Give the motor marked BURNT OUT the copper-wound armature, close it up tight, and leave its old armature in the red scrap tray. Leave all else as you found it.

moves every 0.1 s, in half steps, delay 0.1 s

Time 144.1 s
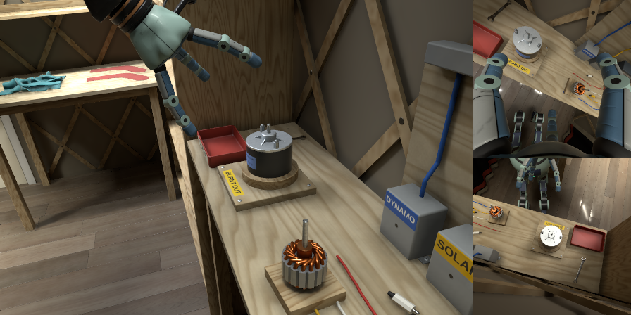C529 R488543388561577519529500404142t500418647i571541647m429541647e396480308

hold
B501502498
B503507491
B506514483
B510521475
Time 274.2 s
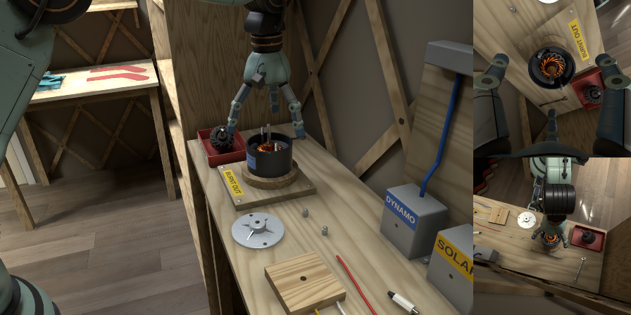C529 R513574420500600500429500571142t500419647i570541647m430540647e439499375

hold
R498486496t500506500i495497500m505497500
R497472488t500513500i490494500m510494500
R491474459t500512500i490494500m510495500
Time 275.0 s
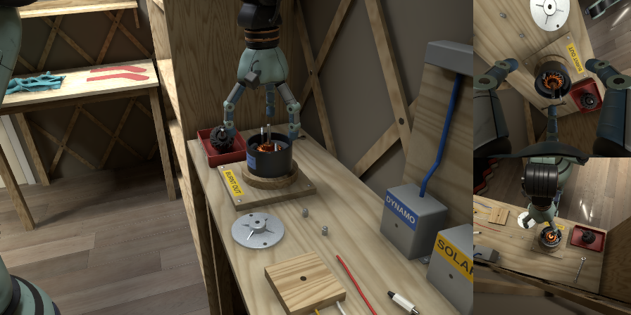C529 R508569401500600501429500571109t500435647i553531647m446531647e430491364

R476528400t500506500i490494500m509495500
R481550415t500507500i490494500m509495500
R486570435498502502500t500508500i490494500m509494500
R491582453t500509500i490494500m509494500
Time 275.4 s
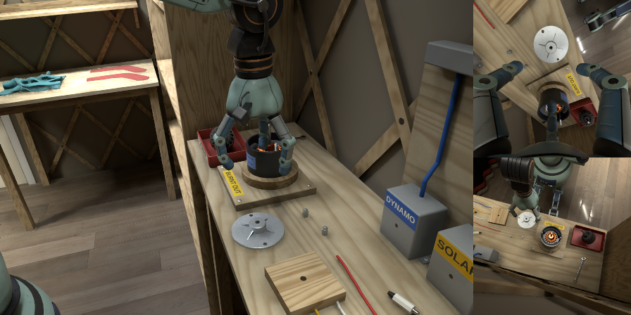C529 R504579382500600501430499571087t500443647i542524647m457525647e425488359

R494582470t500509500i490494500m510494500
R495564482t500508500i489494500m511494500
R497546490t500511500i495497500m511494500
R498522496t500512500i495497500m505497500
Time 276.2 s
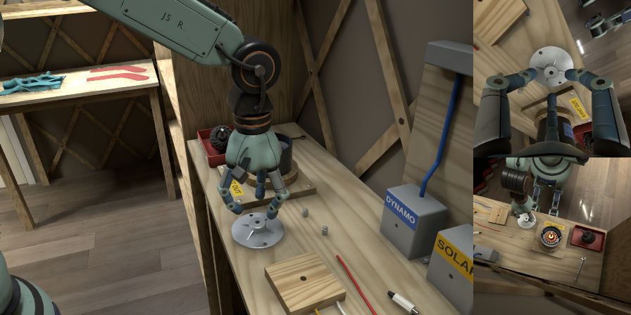C529 R502594377499600500430500571044t500465646i524514646m476513646e428490359

R502516500t500514496i487492494m514492494
R502530500t500500502i508505503m492505503
R500538500
R500540500i510506504
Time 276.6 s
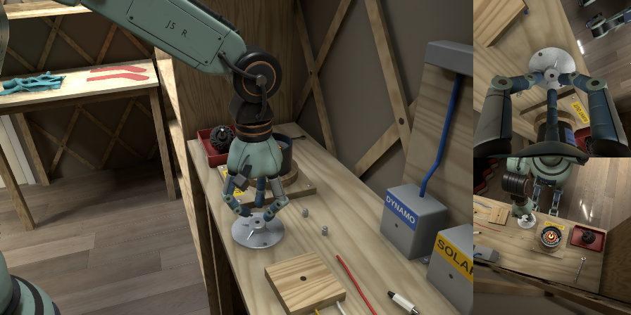C529 R503600377499600500430500571038t500471646i522513645m478513645e431491359

R500534500500500498500
R500526500
hold
R500504500
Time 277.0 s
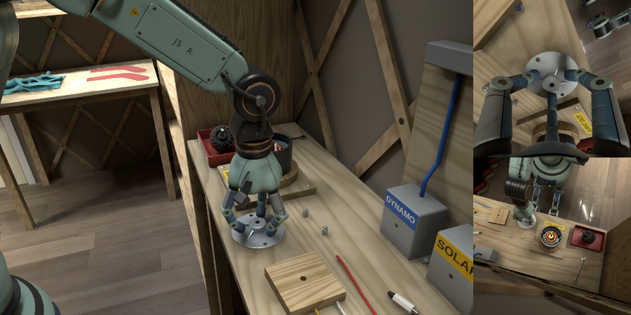C529 R503606377500600500430500571046t500469647i527516647m473515647e433492360

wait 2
Rt500506500i496497500m505497500
hold
Rt500506500i496497500
Rt500506500i496498500m505497500
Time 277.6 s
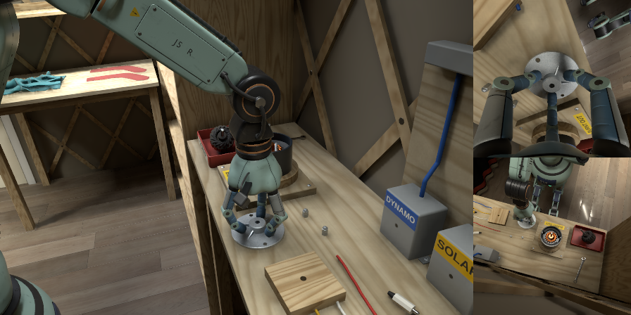C529 R503606377500600500430500571039t500473647i524514647m476514647e433492360

Rt500506500i496498500m505497500
Rt500506500i496498500m505497500
Rt500500499i496498500m501500500
Rt500503499i498499500m503498499
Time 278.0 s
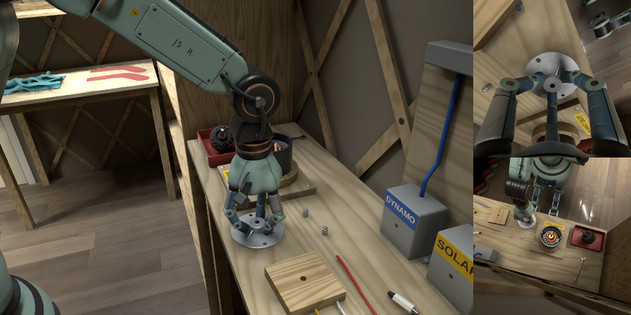C529 R503606377500600500430500571029t500478647i520511647m480512647e433492360

Rt500509496i492495496m510494495
Rt500515494i486492492m516490491
Rt500513495i486492493m515491493
hold
Rm514491493
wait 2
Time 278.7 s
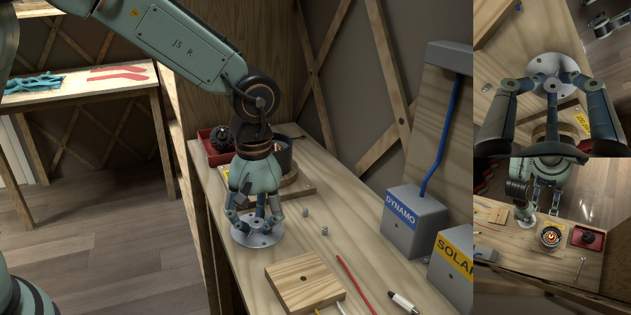C529 R503606377500600500430500571026t500480647i519511646m481511647e433492360

R500484500
R502466502
R503456510
R503450516t500512495i486492493m516491492
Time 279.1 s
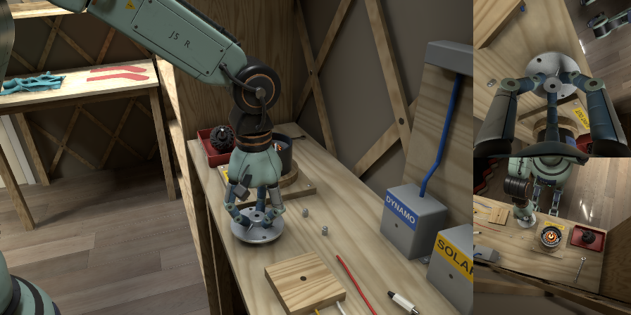C529 R503600378500600500430500571026t500480647i519511646m481511647e431491360

R506434526t500514494i484491492m517490491
R508418537t500515493i483490491m519489490
R509412543500498502500t500516493i482489490m520488489
R509412547
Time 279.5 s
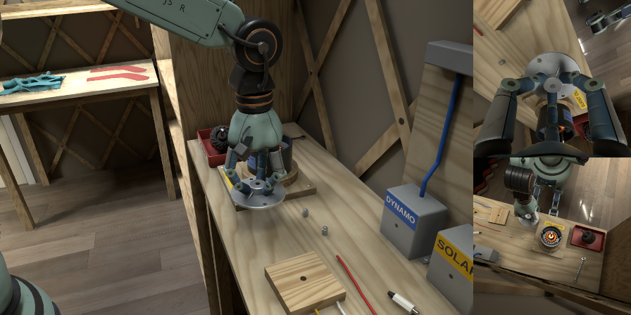C529 R505583385500600500430500571026t500481647i519511646m482511647e427489360

R513416553
R514424561
R517440573
R519458581502498500500
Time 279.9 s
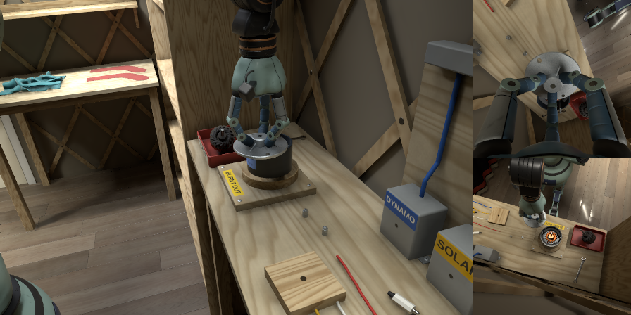C529 R508567399500600499429500571026t500481647i519511646m482511647e429491364

R520478587
R519494583
R516504569
R513508551
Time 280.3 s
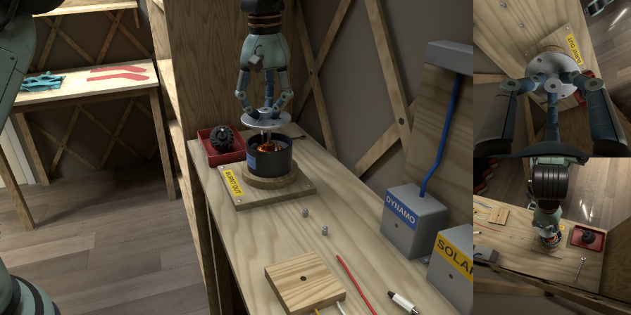C529 R512565416500600500429500570026t500481647i519511646m482511647e437497372

R508516529
R503522510
R500516500
hold
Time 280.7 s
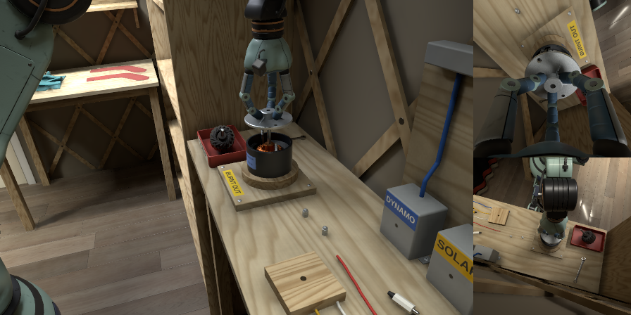C529 R513568420500600500429500570026t500481647i519511646m482511647e439499374

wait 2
R500502500
R500504500
R500508500
R500510500t500515493i481490490
